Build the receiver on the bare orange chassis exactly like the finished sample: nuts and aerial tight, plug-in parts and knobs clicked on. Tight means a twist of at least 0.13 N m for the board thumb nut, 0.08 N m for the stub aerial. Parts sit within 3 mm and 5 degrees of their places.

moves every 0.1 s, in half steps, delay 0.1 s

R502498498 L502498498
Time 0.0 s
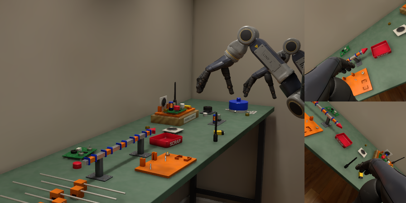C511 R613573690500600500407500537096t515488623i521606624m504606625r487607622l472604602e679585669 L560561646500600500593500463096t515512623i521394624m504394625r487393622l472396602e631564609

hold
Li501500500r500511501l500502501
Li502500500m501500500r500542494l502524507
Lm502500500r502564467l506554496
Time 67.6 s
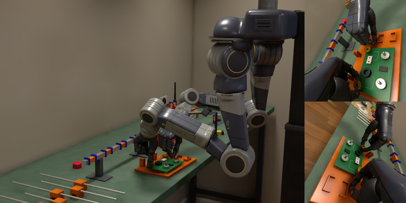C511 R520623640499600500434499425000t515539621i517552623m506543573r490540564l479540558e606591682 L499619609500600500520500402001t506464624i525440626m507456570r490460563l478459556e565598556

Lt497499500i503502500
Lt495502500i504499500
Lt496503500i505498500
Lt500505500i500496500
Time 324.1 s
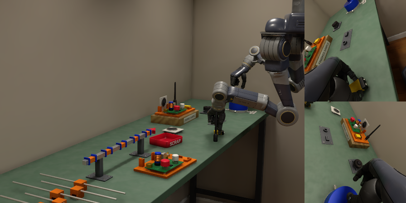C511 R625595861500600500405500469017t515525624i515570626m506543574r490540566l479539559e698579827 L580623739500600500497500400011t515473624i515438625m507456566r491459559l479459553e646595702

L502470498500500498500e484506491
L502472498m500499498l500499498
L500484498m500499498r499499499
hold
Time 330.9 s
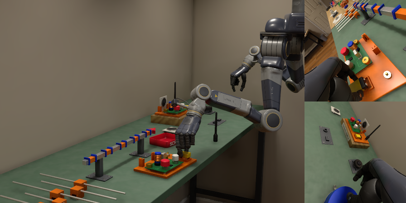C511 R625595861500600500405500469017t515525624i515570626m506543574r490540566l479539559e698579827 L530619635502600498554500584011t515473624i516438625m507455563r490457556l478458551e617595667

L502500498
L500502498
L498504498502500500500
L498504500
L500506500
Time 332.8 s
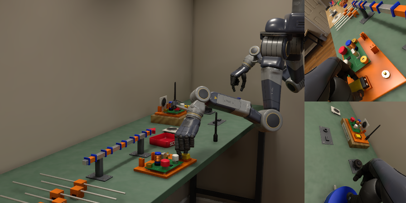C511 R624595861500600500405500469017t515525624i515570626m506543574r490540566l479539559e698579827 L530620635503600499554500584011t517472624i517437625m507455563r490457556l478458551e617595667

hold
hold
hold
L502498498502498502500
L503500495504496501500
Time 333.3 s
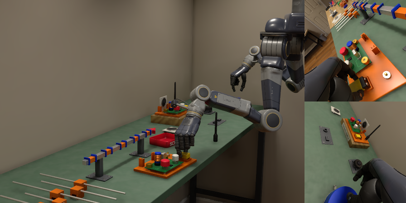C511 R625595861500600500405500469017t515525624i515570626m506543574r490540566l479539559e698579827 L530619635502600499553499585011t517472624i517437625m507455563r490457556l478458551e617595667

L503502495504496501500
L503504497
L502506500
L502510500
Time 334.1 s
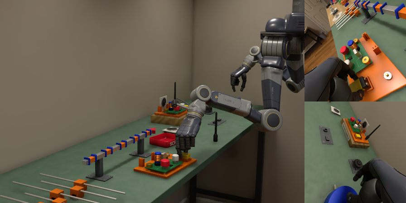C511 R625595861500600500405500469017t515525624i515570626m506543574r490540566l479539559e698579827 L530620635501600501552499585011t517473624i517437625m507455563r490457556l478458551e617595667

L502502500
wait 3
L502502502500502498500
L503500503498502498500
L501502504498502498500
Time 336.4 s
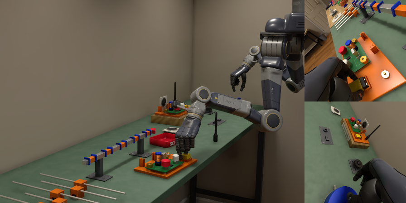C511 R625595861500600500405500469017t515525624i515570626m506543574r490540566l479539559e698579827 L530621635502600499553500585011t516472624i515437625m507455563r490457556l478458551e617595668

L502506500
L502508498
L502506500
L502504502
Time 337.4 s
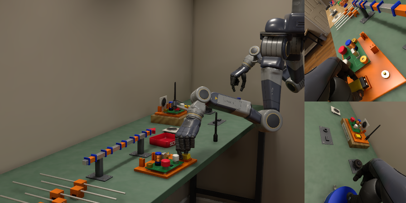C511 R624595861500600500405500469017t515525624i515570626m506543574r490540566l479539559e698579827 L530621635502600499553500585011t516472624i516437625m507455563r490457556l478458551e617595668

L502502498
L502504500
L500506498
hold
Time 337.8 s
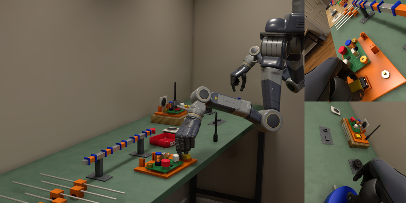C511 R625595861500600500405500469017t515525624i515570626m506543574r490540566l479539559e698579827 L530621635502600499553500585011t516472624i516437625m507455563r490457556l478458551e617595668

L501506496
L500504498
L498502498
hold
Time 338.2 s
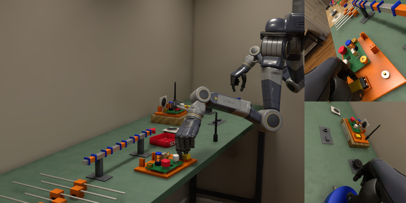C511 R625595861500600500405500469017t515525624i515570626m506543574r490540566l479539559e698579827 L530621635502600499553500585011t516473624i516438625m507455563r490457556l478458551e617595668

L498502498
L497500503
hold
L500500500
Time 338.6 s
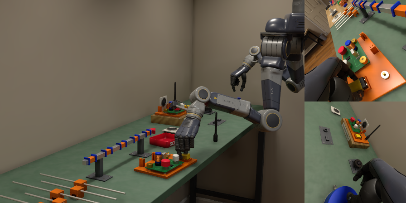C511 R625595861500600500405500469017t515525624i515570626m506543574r490540566l479539559e698579827 L530621635503600499553499585011t516473624i515438625m507455563r490457556l478458551e617595668

L502498502
L503502503
hold
L500504502
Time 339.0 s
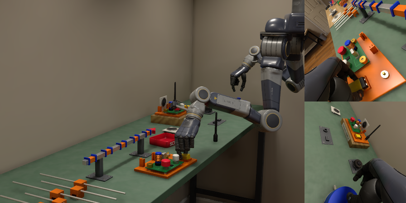C511 R624595861500600500405500469017t515525624i515570626m506543574r490540566l479539559e698579827 L530621636502600499553499585011t516473624i516437625m507455563r490457556l478458551e617595668

L502506500
L502506498
L502506498
L502506498
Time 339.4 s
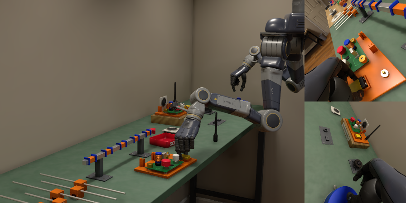C511 R625595861500600500405500469017t515525624i515570626m506543574r490540566l479539559e698579827 L530622636502600499553500585011t516473624i516438625m507455563r490457556l478458551e617596668

L502506498500498500500
L502508498500498502500
L502508498502498502500t502475492
L502508498502498502500
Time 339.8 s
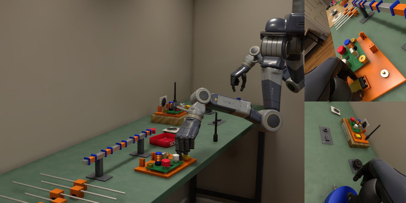C511 R625595861500600500405500469017t515525624i515570626m506543574r490540566l479539559e698579827 L530622636501600499553500585011t516473624i516438625m507455563r490457556l478458551e618596669

L502510498500498502500
hold
L502508498
L500506498502498500500
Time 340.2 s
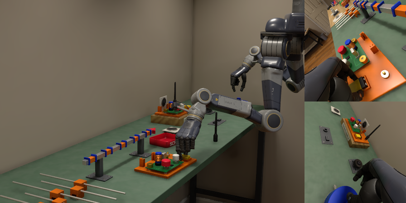C511 R625595862500600500405500469017t515525624i515570626m506543574r490540566l479539559e698579827 L530622636499600499552501585011t516473624i516438625m507455563r490457556l478458551e618596670

L500504498
L502504498
L504502499
L502502500
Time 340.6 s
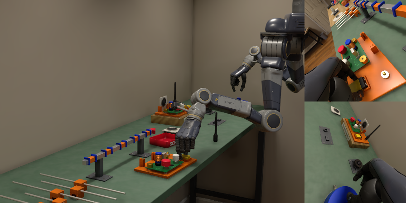C511 R625595861500600500405500469017t515525624i515570626m506543574r490540566l479539559e698579827 L530622636499600500551501586011t515473624i516438625m507455563r490457556l478458551e618596670

L502502500
L505500497
L505502497
L502504500
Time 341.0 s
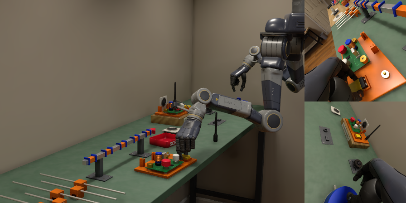C511 R625595861500600500405500469017t515525624i515570626m506543574r490540566l479539559e698579827 L530622636499600500551501586011t516473624i516438625m507455563r490457556l478458551e618596670

L502506500
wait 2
L502504498
L499502496
hold
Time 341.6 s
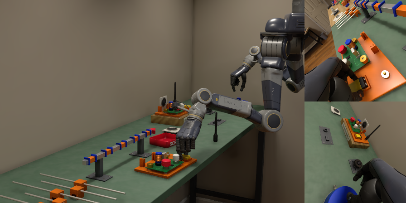C511 R625595861500600500405500469017t515525624i515570626m506543574r490540566l479539559e698579827 L530622636499600500551501586011t515473624i516438625m507455563r490457556l478458551e618596670

hold
L499500496
L497502497
L497504497
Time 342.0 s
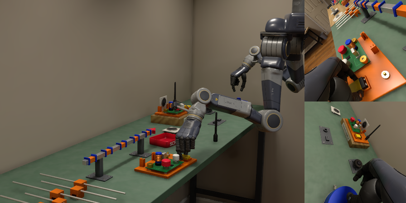C511 R625595861500600500405500469017t515525624i515570626m506543574r490540566l479539559e698579827 L530622636499600500551500586012t515473624i516438625m507455563r490457556l478458551e618596669

L499506496
hold
L495504497
L496502499
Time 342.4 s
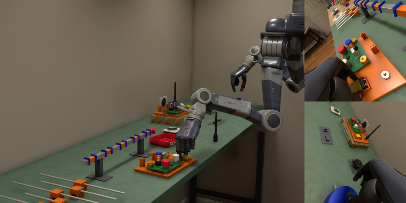C511 R625595862500600500405500469017t515525624i515570626m506543574r490540566l479539559e698579827 L529622636499600500551501586012t515474624i516438625m507455563r490457556l478458551e618596669

hold
L496500499
L500500500
hold
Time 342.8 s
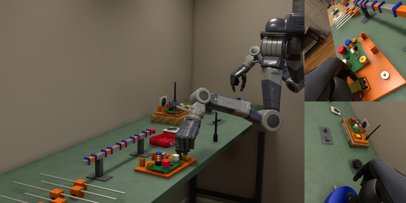C511 R625595861500600500405500469017t515525624i515570626m506543574r490540566l479539559e698579827 L529622636500600500551500586012t515473624i516438625m507455563r490457556l478458551e617596669

L500504500
hold
L500506500
L500506500
L501504504
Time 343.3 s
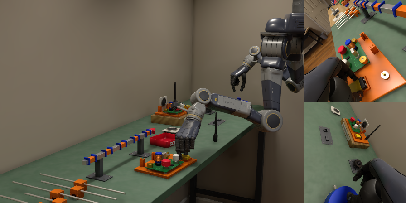C511 R625595861500600500405500469017t515525624i515570626m506543574r490540566l479539559e698579827 L529622636499600500551501586012t515473624i516438625m507455563r490457556l478458551e618596670

L501502506
L503502503
L503500503
L505502505
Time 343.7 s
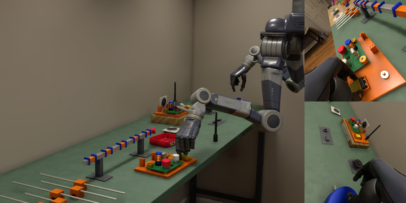C511 R624595861500600500405500469017t515525624i515570626m506543574r490540566l479539559e698579827 L530622636499600500551501586011t515473624i516438625m507455563r490457556l478458551e618596670

hold
L503506503
L500506500
L500508500
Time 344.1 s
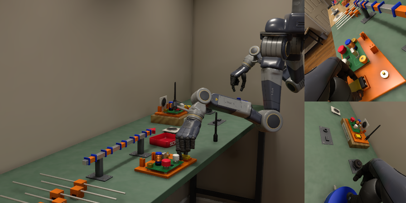C511 R625595861500600500405500469017t515525624i515570626m506543574r490540566l479539559e698579827 L530622636499600499551501586011t515472624i516437625m507455563r490457556l478458551e618596670

hold
hold
L500510500
L504508499
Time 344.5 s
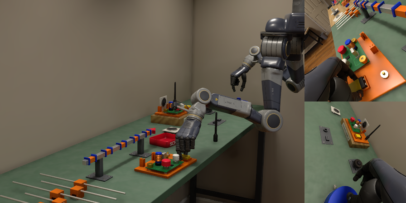C511 R625595861500600500405500469017t515525624i515570626m506543574r490540566l479539559e698579827 L530622636499600499551501586011t515472624i515437625m507455563r490457556l478458551e618596670

L506506499
L502506500
L500506500
hold
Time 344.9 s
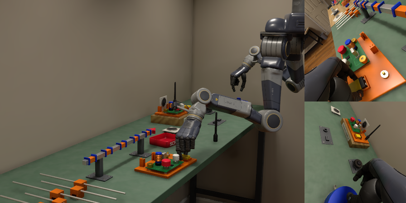C511 R625595861500600500405500469017t515525624i515570626m506543574r490540566l479539559e698579827 L530622636499600500551501586011t515472624i516437625m507455563r490457556l478458551e618596670

L502508500
hold
L504506499
L505504495
hold
L507504494
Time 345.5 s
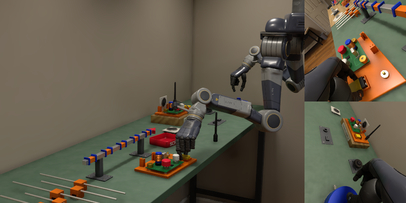C511 R625595861500600500405500469017t515525624i515570626m506543574r490540566l479539559e698579827 L530622636499600500551501586011t516472624i516437625m507455563r490457556l478458551e618596670

L505502493
L505502493
L502500491
hold
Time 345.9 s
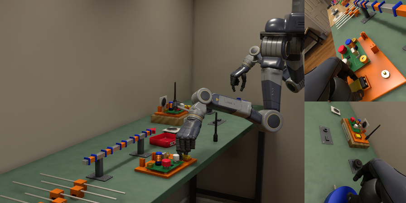C511 R625595861500600500405500469017t515525624i515570626m506543574r490540566l479539559e698579827 L530622636499600500552501586011t516473624i516437625m507455563r490457556l478458551e618596670

L503502495
L503504495
L501506496
L502506498
L502508498
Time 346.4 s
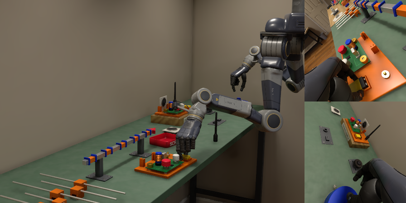C511 R625595861500600500405500469017t515525624i515570626m506543574r490540566l479539559e698579827 L530622636499600500551501586011t516473624i516438625m507455563r490457556l478458551e618596670

L501506494
L499504494
L497504495
L497502495
L499500496
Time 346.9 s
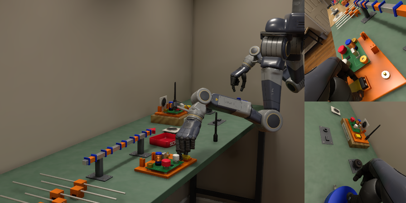C511 R625595861500600500405500469017t515525624i515570626m506543574r490540566l479539559e698579827 L530622636499600500551500586012t515474624i516438625m507455563r490457556l478458551e618596670

L501502496
L502504498
L502506498
hold
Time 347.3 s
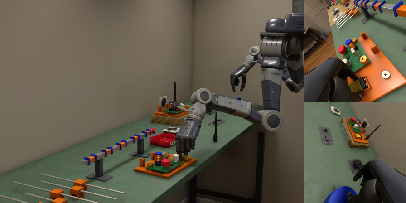C511 R625595861500600500405500469017t515525624i515570626m506543574r490540566l479539559e698579827 L530622635499600500551501586012t515473624i516438625m507455563r490457556l478458551e618596670

L500506498
L498504500
L496504501
Lt505474491i504522491
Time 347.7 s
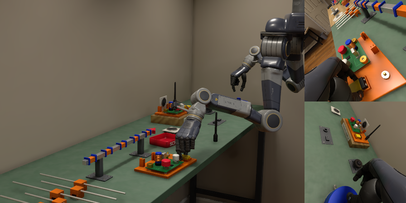C511 R625595861500600500405500469017t515525624i515570626m506543574r490540566l479539559e698579827 L529622636499600500551501586012t515473624i516438625m507455563r490457556l478458551e617596670

L497500503
L497502503
L495500505
L499498504
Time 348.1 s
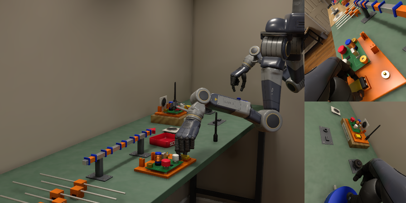C511 R625595861500600500405500469017t515525624i515570626m506543574r490540566l479539559e698579827 L529622636500600500551500586011t517473624i518438625m507455563r490457556l478458551e617596670

L500500500
L502504500
hold
L500506500
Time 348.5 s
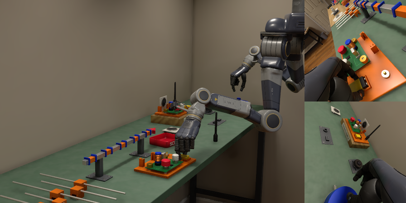C511 R625595861500600500405500469017t515525624i515570626m506543574r490540566l479539559e698579827 L529622636499600500551501586011t517473624i518437626m507455563r490457556l478458551e618596670

hold
L500506502
L500508500
hold
L502508500
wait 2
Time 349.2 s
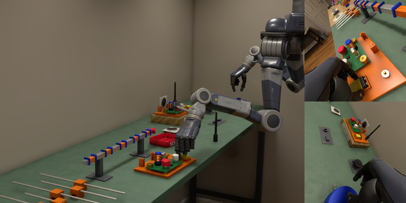C511 R625595861500600500405500469017t515525624i515570626m506543574r490540566l479539559e698579827 L529622636499600499551501586011t517473624i518438625m507455563r490457556l478458551e618596670

L500508502
L503504503
L504504501
L502506500i501524490
L502508500
